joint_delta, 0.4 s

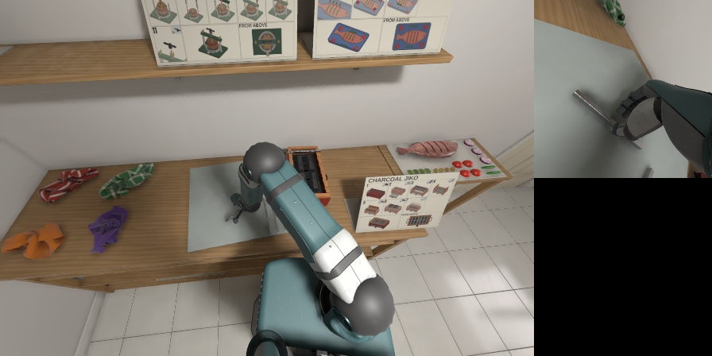R joints -43 66 105 -28 -5, 440 374 49, 3 -3 -100, 68 73 0, 23, tips 15 28 125, 21 66 125, 4 65 126. Torso joints 852. Base. Head 7 55. Camera 11 181 953, 57 7 -82, 12 -99 0

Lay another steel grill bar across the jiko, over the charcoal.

R500538472488493500t500500500i500499500m500500500 B500500500
